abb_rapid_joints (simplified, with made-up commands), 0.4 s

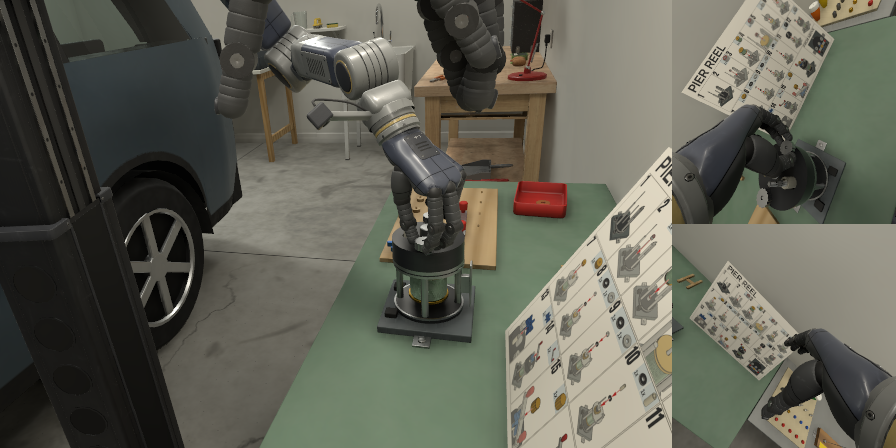R joints 92 49 -53 120 60 -100 1, 369 -393 1248, 0 0 -100, 100 0 0, 96, tips 15 -12 123, 21 106 124, 4 106 125, -13 107 122, -28 104 102. L joints 25 35 -88 87 25 -53 16, 431 -61 993, 1 1 -100, -67 74 0, 17, tips 16 -30 124, 24 -61 125, 6 -62 125, -10 -40 58, -21 -40 52. Torso joints 817. Base. Camera 387 -644 1288, -11 90 -42, 99 8 -8
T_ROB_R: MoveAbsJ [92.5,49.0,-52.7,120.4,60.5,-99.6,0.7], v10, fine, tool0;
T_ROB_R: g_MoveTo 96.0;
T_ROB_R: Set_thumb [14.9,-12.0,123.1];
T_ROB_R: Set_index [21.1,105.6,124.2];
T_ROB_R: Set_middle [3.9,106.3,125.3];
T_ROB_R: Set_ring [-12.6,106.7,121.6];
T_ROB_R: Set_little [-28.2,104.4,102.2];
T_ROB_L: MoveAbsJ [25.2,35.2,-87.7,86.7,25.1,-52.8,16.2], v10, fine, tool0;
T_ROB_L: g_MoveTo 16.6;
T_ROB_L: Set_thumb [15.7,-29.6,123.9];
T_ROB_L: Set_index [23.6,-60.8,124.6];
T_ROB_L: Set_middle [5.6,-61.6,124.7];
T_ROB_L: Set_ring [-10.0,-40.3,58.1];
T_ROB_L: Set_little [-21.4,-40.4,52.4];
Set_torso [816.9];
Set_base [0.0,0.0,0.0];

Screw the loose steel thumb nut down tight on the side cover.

T_ROB_R: MoveAbsJ [92.5,49.0,-52.7,120.5,60.5,-99.7,0.7], v10, fine, tool0;
T_ROB_L: MoveAbsJ [21.0,50.3,-90.5,73.5,75.5,-49.1,-42.1], v200, fine, tool0;
T_ROB_L: g_MoveTo 1.8;
T_ROB_L: Set_thumb [15.3,-42.2,120.0];
T_ROB_L: Set_index [22.7,-55.5,122.8];
T_ROB_L: Set_middle [5.6,-55.7,122.6];
T_ROB_L: Set_ring [-9.7,-41.8,56.5];
T_ROB_L: Set_little [-21.4,-41.6,50.9];
